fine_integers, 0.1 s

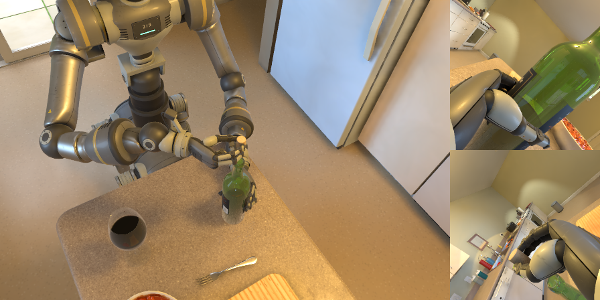R 674 18 374, 13 99 4, 99 -13 -4, 15, tips 11 27 104, 19 54 105, 6 55 105, -8 36 47, -18 35 43. L 681 24 108, 50 -87 -1, -87 -49 -8, 73, tips 14 6 105, 18 -84 106, 3 -76 107, -10 -76 103, -22 -75 92. Camera 1110 -290 1080, -50 31 -81, 49 87 3
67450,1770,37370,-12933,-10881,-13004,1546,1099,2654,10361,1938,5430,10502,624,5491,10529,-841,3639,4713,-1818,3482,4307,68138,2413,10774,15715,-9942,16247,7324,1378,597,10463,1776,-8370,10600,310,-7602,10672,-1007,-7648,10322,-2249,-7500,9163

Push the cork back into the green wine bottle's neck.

67541,1727,36324,-12948,-10797,-12957,12,1286,4100,9899,1841,4682,10294,561,4718,10234,-860,3582,4674,-1768,3407,4380,68059,2453,10371,15771,-9978,16234,5805,823,-826,10668,1763,-7979,10722,341,-6814,10575,-1025,-7437,10330,-2307,-7415,9170
